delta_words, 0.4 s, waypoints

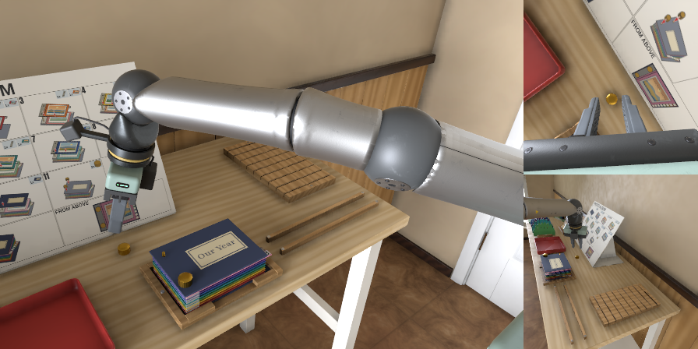R -217 460 570, -26 97 -3, -14 0 99, 30. Camera 536, 3 53 84, 100 -6 0

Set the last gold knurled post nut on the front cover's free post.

R down 59 tipaway 0
